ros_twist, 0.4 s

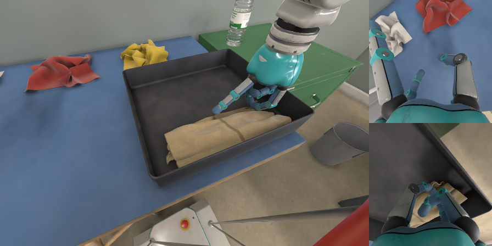R 286 -276 28, 1 0 -100, -100 9 -1, 0, tips 0 -5 121, -17 0 79, 0 4 119, -99 0 106. L 481 221 158, 48 -1 -88, 25 -96 15, 40, tips 0 27 123, 96 0 108, 0 -27 123, -96 0 108. Base. Head -26 52. Camera 144 -33 253, 56 -27 -78, -44 -90 0

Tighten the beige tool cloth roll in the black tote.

right_twist: {linear: {x: 0.011, y: 0.001, z: 0.016}, angular: {x: 0.00, y: 0.00, z: 0.00}}
right_gripper: {position: 0.000}
right_thumb: {thumb_x: 0.000, thumb_y: 0.000, thumb_z: 0.000}
right_index: {index_x: 0.000, index_y: 0.000, index_z: 0.000}
right_middle: {middle_x: 0.000, middle_y: 0.000, middle_z: 0.000}
right_ring: {ring_x: 0.000, ring_y: 0.000, ring_z: 0.000}
left_twist: {linear: {x: 0.000, y: 0.000, z: 0.000}, angular: {x: 0.00, y: 0.00, z: 0.00}}
left_gripper: {position: 0.040}
left_thumb: {thumb_x: 0.000, thumb_y: 0.000, thumb_z: 0.000}
left_index: {index_x: 0.000, index_y: 0.000, index_z: 0.000}
left_middle: {middle_x: 0.000, middle_y: 0.000, middle_z: 0.000}
left_ring: {ring_x: 0.000, ring_y: 0.000, ring_z: 0.000}
cmd_vel: {linear: {x: 0.000, y: 0.000}, angular: {z: 0.000}}
head: {pan: 0.00, tilt: 0.00}
